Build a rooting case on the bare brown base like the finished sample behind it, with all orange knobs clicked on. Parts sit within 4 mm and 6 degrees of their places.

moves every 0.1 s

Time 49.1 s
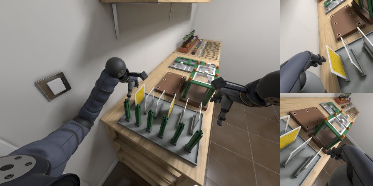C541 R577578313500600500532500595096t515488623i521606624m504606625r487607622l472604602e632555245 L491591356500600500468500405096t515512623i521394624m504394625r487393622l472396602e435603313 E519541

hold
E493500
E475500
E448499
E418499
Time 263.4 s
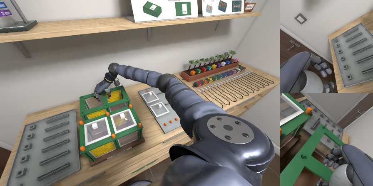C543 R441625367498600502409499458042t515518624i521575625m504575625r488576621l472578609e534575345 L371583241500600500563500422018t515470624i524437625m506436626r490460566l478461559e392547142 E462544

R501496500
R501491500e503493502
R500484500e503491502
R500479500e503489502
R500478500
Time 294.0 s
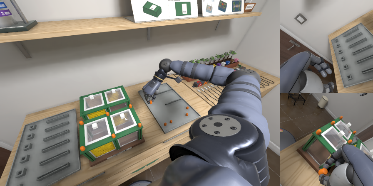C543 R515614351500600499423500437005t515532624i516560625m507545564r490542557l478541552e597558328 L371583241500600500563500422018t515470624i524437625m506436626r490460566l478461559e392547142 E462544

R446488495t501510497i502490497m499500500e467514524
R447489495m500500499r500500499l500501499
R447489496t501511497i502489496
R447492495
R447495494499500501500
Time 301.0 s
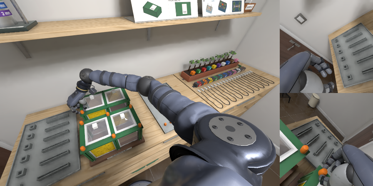C543 R416621337498600498423498436005t515531624i516558625m506544572r490540564l479540558e510574338 L371583241500600500563500422018t515470624i524437625m506436626r490460566l478461559e392547142 E462544

R501496500t501511497i502490497m500500497r500500497
R501493500i501491497m500500497r500500497l501500498
R500494500t501510497m500500497r500500497l500500498
Rm500500497r500500497l500500498
hold
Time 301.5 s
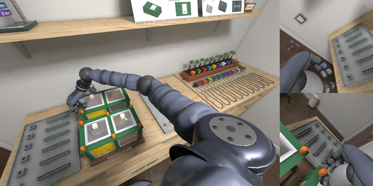C543 R416619337498600498423498436005t515532624i516559625m506544567r490540560l479540554e510573339 L371583241500600500563500422018t515470624i524437625m506436626r490460566l478461559e392547142 E462544

Rm500500497r500501497l500500498
hold
Rm500500497l500501498
R500501499
R500502499m500501498r499501499
R500503500
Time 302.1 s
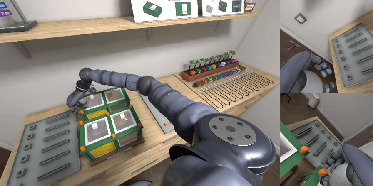C543 R416620337498600498423498436005t515532624i516559625m506544563r490541557l479541552e510574338 L371583241500600500563500422018t515470624i524437625m506436626r490460566l478461559e392547142 E462544

R500502500l500501499
R501501500t501508498i501493498r500501499
R501500500t500503499i500498499r501500500
Rt500499500i500501500l500499501
R500500500t500498500i500502500r500499501
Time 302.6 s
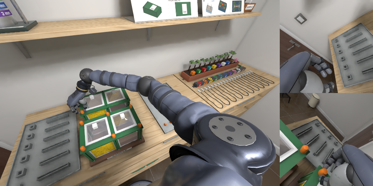C543 R416621337498600498423498436007t515530624i516560625m506545563r491542557l478541552e510574338 L371583241500600500563500422018t515470624i524437625m506436626r490460566l478461559e392547142 E462544

Rt500497500i500503500
Rt500496500i499503500
Rt500497500i499504500m500499501
Rt500499500i500504500m500498504r500500503l501499503
Rm500497505r500499503l501499504
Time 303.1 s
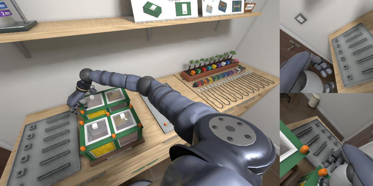C543 R416621337498600498423498436012t515527624i515565625m506543565r490541559l478540554e510574338 L371584241500600500563500422018t515470624i524437625m506436626r490460566l478461559e392547142 E462544

Rt500500501i500502500m500500507l500499503
R500499500m500500505r500500505l500500502
R501492500t500499500r500500505l500500502
R501484499t500498500i500502500m500500502
R504475499m500500502l501500502
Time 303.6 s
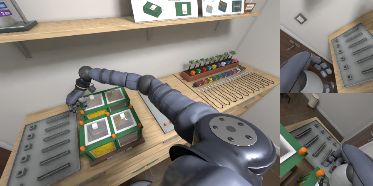C543 R416617337498600498423498436014t515526624i515567625m506543571r490540565l478539557e510573339 L371584241500600500563500422018t515470624i524437625m506436626r490460566l478461559e392547142 E462544

R509470499500499500500m500500502r500500501
R520472500500498500500m500500502l500500502
R531479500500498500500m500501502e529490513
R542489501500498500500l500500501e540496513
R550496502500498500500
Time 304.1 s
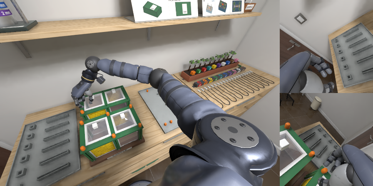C543 R432605337498600499425498434016t515525625i515569625m506543574r490540566l478539559e523568344 L372583241500600500563500422018t515470624i524437625m506436626r490460566l478461559e392547142 E462544

R553500503500497499500
R553502503499497499500
R553501502499497499500
R553501502500497499500
R553501502500497500500e551496495
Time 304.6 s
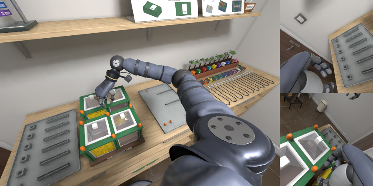C543 R461605339498600499428498430016t515525625i515569625m506543574r490540566l479539560e550570346 L371583241500600500563500422018t515470624i524437625m506436626r490460566l478461559e392547142 E462544

R554502502e551493492
R554502502500498499500
R553501503500497499500
R552502503499497499500
R552504502499497499500
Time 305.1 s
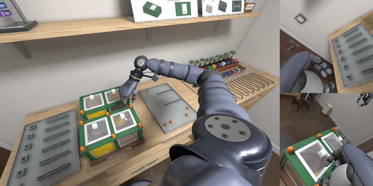C543 R490606340499600499432498427016t515525625i515569625m506543574r490540566l479539560e577566339 L371583241500600500563500422018t515470624i524437625m506436626r490460566l478461559e392547142 E462544

R549510502500497499500
R546518502500497499500
R541527502
R538533502500498500500
R536537502500497500500
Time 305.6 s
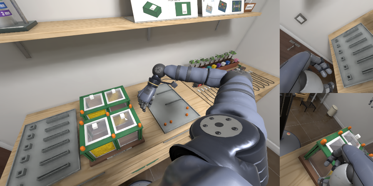C543 R514620341499600499435499424016t515525625i515569625m506543574r490540566l479539560e595560329 L371583241500600500563500422018t515470624i524437625m506436626r490460566l478461559e392547142 E462544

R536539502500497499500
R536540502501497499500
R536540501
R536539501500498500500
R536538502500497500500
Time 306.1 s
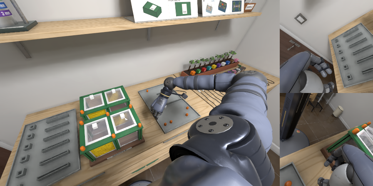C543 R533641342499600499439499421016t515525625i515569625m506543574r490540566l479539560e601558323 L371583241500600500563500422018t515470624i524437625m506436626r490460566l478461559e392547142 E462544

R533536502500497499500
R530533501501498499500
R523526501501498500500
R517518500
R508509500
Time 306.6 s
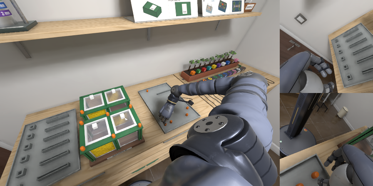C543 R546656343500600500442500419016t515525625i515569625m506543574r490540566l479539560e602559322 L371583241500600500563500422018t515470624i524437625m506436626r490460566l478461559e392547142 E462544

hold
R500500500
hold
R500500500
R500503500
R500506500
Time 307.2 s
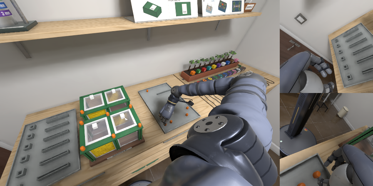C543 R547656343500600500442500419016t515525625i515569625m506543574r490540566l479539560e602559323 L371583241500600500563500422018t515470624i524437625m506436626r490460566l478461559e392547142 E462544

R500510500
R500513500
R501513500
R501512500t500505500i500497500
R500509500t500506500i500496500
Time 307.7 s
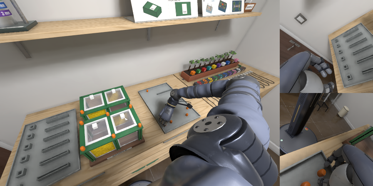C543 R547663343500600500442500419015t515526625i515569625m506543574r490540566l479539560e600563324 L371583241500600500563500422018t515470624i524437625m506436626r490460566l478461559e392547142 E462544

R500506500
R500503500t500505500i500496500
Ri500496500
Ri500496500
Rt500502499i500499499
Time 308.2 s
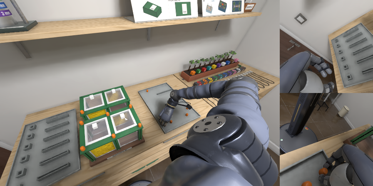C543 R547664343500600500442500419006t515532625i516563625m506543574r490540566l479539560e599564324 L371583241500600500563500422018t515470624i524437625m506436626r490460566l478461559e392547142 E462544

Rt500507498i500495498m500500498r500500499l500500499
Rt501511496i501491497m500500497r500500497l501500497
Rt501511497i501490498
Rm500500497r500500497
R500499500i502490497m500500497r500500497l501500498
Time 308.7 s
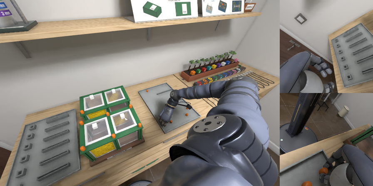C543 R547664343500600500442500419003t515535624i515562625m507544571r490540562l479539557e600564324 L371583241500600500563500422018t515470624i524437625m506436626r490460566l478461559e392547142 E462544

R499495500m500500497l500500498
R498488500m500500497r500500497l500500498
R496479500i501491497m500500497r500500497l500500498
R493470500
R488461500m500500497r499501498l500501498
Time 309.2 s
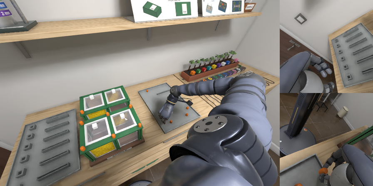C543 R544653343500600500442500419003t515535624i516561625m507544566r491540558l479539553e601560323 L371583241500600500563500422018t515470624i524437625m506436626r490460566l478461559e392547142 E462544

R482455501499500500500
R480452501
R478451501m500501498r500501499l500501499
R475454502
R472458503
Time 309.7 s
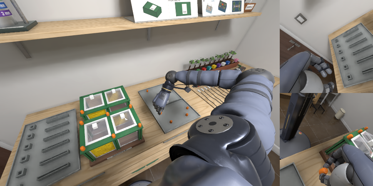C543 R534630344500600500442500419004t515535624i516561625m507545563r490541557l478541552e603555322 L371583241500600500563500422018t515470624i524437625m506436626r490460566l478461559e392547142 E462544

R466464505r500501499l500501499
R459471507499500501500e479514520
R453478509
R450482510
R449484509
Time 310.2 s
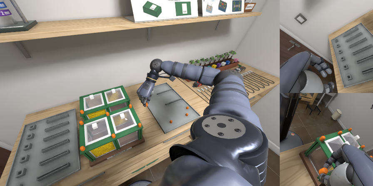C543 R508614348499600499442499419004t515535624i516561625m507545563r490542556l478542551e590562332 L371583241500600500563500422018t515470624i524437625m506436626r490460566l478461559e392547142 E462544

R448484509
R448488508
R448492507
R448498505e452507516
R447503502500500501500e452504513
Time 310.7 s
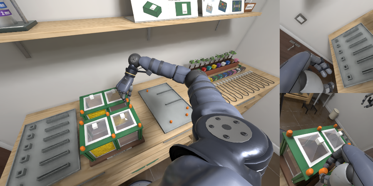C543 R479610351500600498442498419004t515535624i516561625m507545563r490542556l478542551e565569343 L371583241500600500563500422018t515470624i524437625m506436626r490460566l478461559e392547142 E462544

R447507501
R448510500
R450510500
R455509500500500501500
R465508500
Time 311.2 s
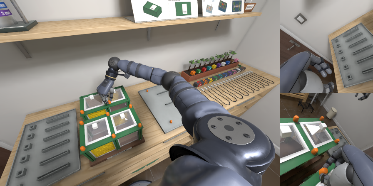C543 R455614351499600498442498419004t515535624i516561625m507545563r490542556l478542551e539572346 L371583241500600500563500422018t515470624i524437625m506436626r490460566l478461559e392547142 E462544

R476505500
R488502500
hold
hold
hold
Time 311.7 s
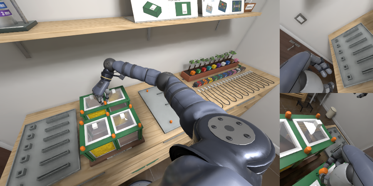C543 R448616351498600498442498419004t515535624i516561625m507545563r490542556l478542551e532573345 L371583241500600500563500422018t515470624i524437625m506436626r490460566l478461559e392547142 E462544

R501501500
R501502500
R501504501
R501505501
R501507500
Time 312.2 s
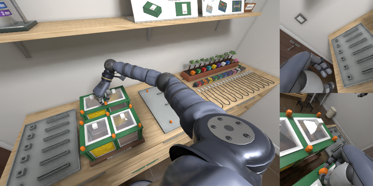C543 R448617352498600498442497419004t515535624i516561625m507545563r490542556l478542551e532574345 L371583241500600500563500422018t515470624i524437625m506436626r490460566l478461559e392547142 E462544

R501507500
R501506500
R500504500t502508498i501493498r500501500
R500502500t500503499i500498499
Rt500499500i500501500r500499500
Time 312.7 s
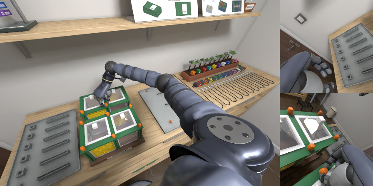C543 R449620352498600498442497419005t515534624i515562625m507545563r490543556l478542551e532575344 L371583241500600500563500422018t515470624i524437625m506436626r490460566l478461559e392547142 E462544

Rt500498500i500502500r500499500
Rt500497500i500503500
Rt500496500i500504500
Rt500496500i500502500m500500501
Rt500496500m500499505r500498503l500499501
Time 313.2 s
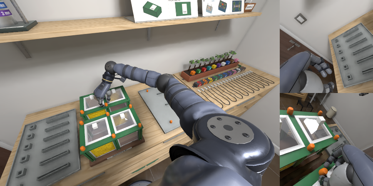C543 R449620352498600498442498419012t515529624i515566625m507545564r490542556l478542551e532575344 L371583241500600500563500422018t515470624i524437625m506436626r490460566l478461559e392547142 E462544

R500499500t500497500i499500500m500500506r500499506l501498505
R499494500m500500506r500499505l500498504
R499490500i500501500m500500502r500500503l501498506
R502489503m499500502r500500502
R505491507m499500502r500500502l501499504
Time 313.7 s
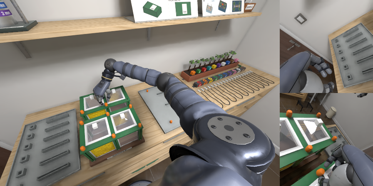C543 R449616353498600498442498419014t515527624i515567625m506544570r490540562l479539558e532573345 L371583241500600500563500422018t515470624i524437625m506436626r490460566l478461559e392547142 E462544

R506495510r500500502
R506499510m500500502r500500502l500500501
R504503507m500500502r500500502
R502507503m500500502e501500500
R501510501m500500502
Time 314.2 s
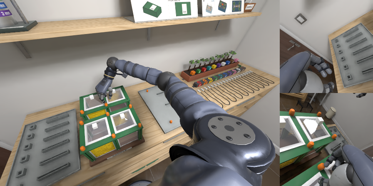C543 R451616356498600498442497419014t515527624i516567625m506544573r490540565l479539559e533573345 L371583241500600500563500422018t515470624i524437625m506436626r490460566l478461559e392547142 E462544

R502514503i499500501r500500501
R502517504
R502519504
R502519504i499502501
R502517504i500503502
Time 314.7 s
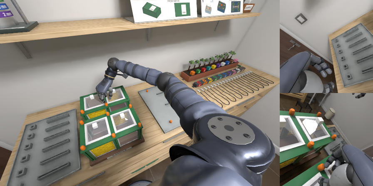C543 R450617357496600497442495419013t515527624i515565624m506544574r490540566l479539559e532573346 L371584241500600501563500422018t515470624i524437625m506436626r490460566l478461559e391547143 E462544

R501510502
R500503500i500504502
R500499500
R499496498
R496497493i499502500
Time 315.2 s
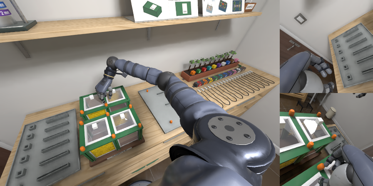C543 R451615355498600498442497419015t515527624i515569626m506544574r490540566l479539559e533572345 L371583241500600500563500422018t515470624i524437625m506436626r490460566l478461559e392547141 E462544

R494499488i500499499
R494504488
R495508492t500504500i500492499
R497513497i500494500
R500514499t500504500e500502500
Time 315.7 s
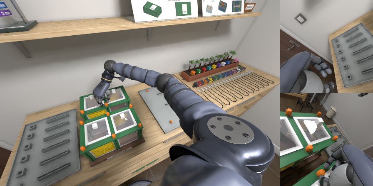C543 R448619351498600498442498419009t515530624i515563626m506544574r490540566l479539559e532574344 L371583241500600500563500422018t515470624i524437625m506436626r490460566l478461559e392547142 E462544

R501509500t500504500i500497500
Rt501502499i501497499
Rt501506498i501493498m500500498r500501498l500501498
Rt501509497i502490496m500500497r500500497l501500497
Ri501491497m500500497l501501497
Rt501510497i501491497m500500497r500500497l501501497
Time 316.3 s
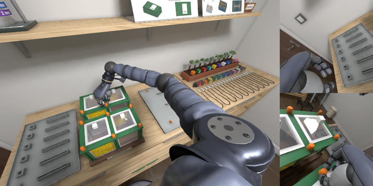C543 R448620351498600498442498419005t515532624i516559625m506544571r491540563l479539556e532574344 L371583241500600500563500422018t515470624i524437625m506436626r490460566l478461559e392547142 E462544

R500497499m500500497r500500497
R500494499m500500497l500500498
R500494500m500500497r500500497l500500498
hold
Rm500500497r499500497l500501498
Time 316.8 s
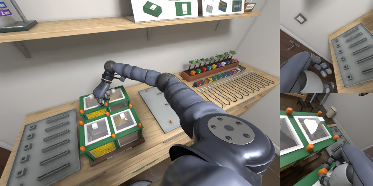C543 R448619351498600498442498419005t515532624i516559625m506544567r491540559l479540553e532574345 L371583241500600500563500422018t515470624i524437625m506436626r490460566l478461559e392547142 E462544

hold
hold
Rm500500497r500501499l500501499
R500500499
R500502499
R501503499m500501499r500501499l500500499
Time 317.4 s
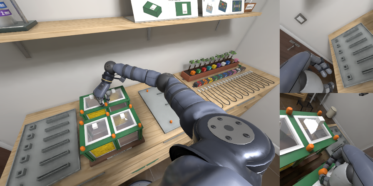C543 R448620351498600498442497419005t515532623i516559625m507545563r490541557l478542552e532574344 L371583241500600500563500422018t515470624i524437625m506436626r490460566l478461559e392547142 E462544

R501502500
R500501500t500507498i501493498
Rt500502499i500498499m500499500
Rt500499500i500501500r500499501l500500501
Rt500498500i500502500
Rt500497500i500503500
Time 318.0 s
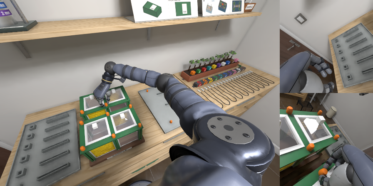C543 R448620351498600498442497419008t515530624i516561625m507544563r490541557l478542552e532574345 L371583241500600500563500422018t515470624i524437625m506436626r490460566l478461559e392547142 E462544

Ri500503500
hold
Ri499503500m500500502r500500502l500500501
R501499500t500499501i499503501m500498507r500500506l501497503
R501493500t500498501m500499509l501499503
R502484501t500497500i500503500r500500503l501497504
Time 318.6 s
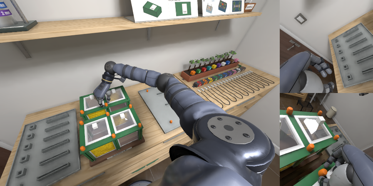C543 R448619351498600498442498419012t515527624i515567626m507543568r490540562l478540554e532574345 L371583241500600500563500422018t515470624i524437625m506436626r490460566l478461559e392547142 E462544

R505475501t500498500m500501504r500500502
R511470502t500498500m500500502r500500502l501499503
R523472503i500501500m500500502
R534479503m499500502r500500502
R544489501l500500501
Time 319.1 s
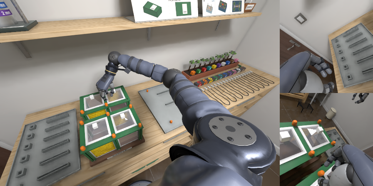C543 R458606353498600498442498419016t515525624i515569625m507543573r490541565l479538558e542569347 L372583241500600500563500422018t515470624i524437625m506436626r490460566l478461559e392547142 E462544

R551497499500500499500l500500501e547496498
R554501499e551496494
R555502499l500501501e550495491
R555503498
R554503498
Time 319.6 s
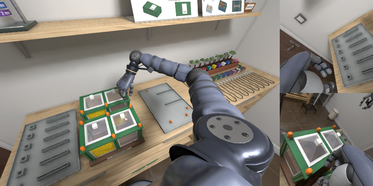C543 R487606352499600499442498419016t515525624i515569625m506543574r490540566l479539559e569567342 L371583241500600500563500422018t515470624i524437625m506436626r490460566l478461559e392547142 E462544

R554503498
R554503499
R552507499500500499500
R549512498
R545520498
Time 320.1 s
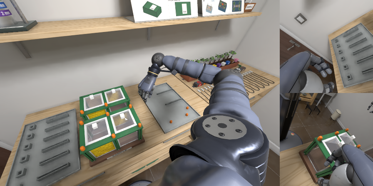C543 R513608352499600499442499419016t515525624i515569625m506543574r490540566l479539560e592561331 L371583241500600500563500422018t515470624i524437625m506436626r490460566l478461559e392547142 E462544

R541528497
R537536497
R535540497
R535542498501500499500
R535542497
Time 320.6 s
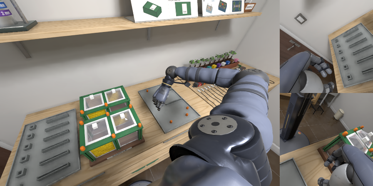C543 R536629350500600499442499419016t515525624i515569625m506543574r490540566l479539560e602556323 L371583241500600500563500422018t515470624i524437625m506436626r490460566l478461559e392547142 E462544

R534542497
R533541497
R532539497
R530535497
R523527498
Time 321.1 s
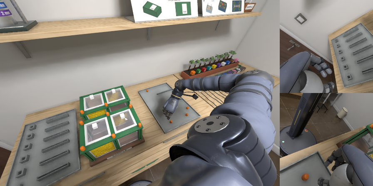C543 R554650348500600499442499419016t515525624i515569625m506543574r490540566l479539560e603556321 L371583241500600500563500422018t515470624i524437625m506436626r490460566l478461559e392547142 E462544

R516519498
R507510499
hold
hold
R500499500
